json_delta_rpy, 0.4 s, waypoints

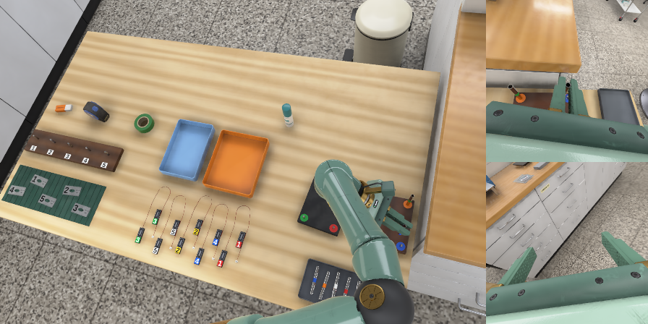R 471 -373 233, 85 14 -50, 13 -99 -6, 110. L 575 338 113, 54 -62 -58, -75 -66 0, 7. Camera 331 192 1042, -3 44 -90, 91 -35 -21

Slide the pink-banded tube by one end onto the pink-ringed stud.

{"right": {"position": {"x": 0.0, "y": 0.3, "z": 0.5}, "rotation": {"roll": 0.0, "pitch": -0.1, "yaw": 0.0}}, "left": {"position": {"x": -19.9, "y": 118.4, "z": 4.0}, "rotation": {"roll": -0.4, "pitch": -0.2, "yaw": 28.2}, "grip": 0.00}}
